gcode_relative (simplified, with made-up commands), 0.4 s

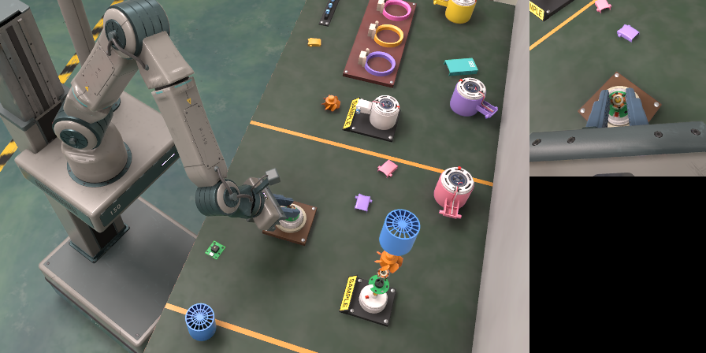R 569 126 64, 35 66 -67, 89 -46 0, 22. Base. Camera 925 -451 1140, -34 46 -82, 80 60 0

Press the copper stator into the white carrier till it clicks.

G91 G1 X0.1 Y0.0 Z11.8 A-0.1 B-0.1 C0.1 S44.0
